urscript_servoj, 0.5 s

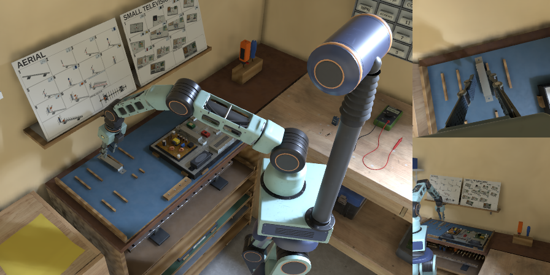R joints 9 66 -15 62 14 33 8, 727 -232 86, 30 -17 -94, -52 -86 -1, 30. Torso joints 439. Base. Camera 173 936 1299, 9 -73 -68, -99 -14 1
servoj([0.1607, 1.1518, -0.2569, 1.0884, 0.2458, 0.5827, 0.1351])
rq_move(199)
set_torso([0.439])
set_base([0.000, 0.000, 0.0000])

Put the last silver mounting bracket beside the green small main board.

servoj([0.1618, 1.2198, -0.2560, 1.0562, 0.2459, 0.5500, 0.1437])
set_base([0.000, 0.000, 0.0002])
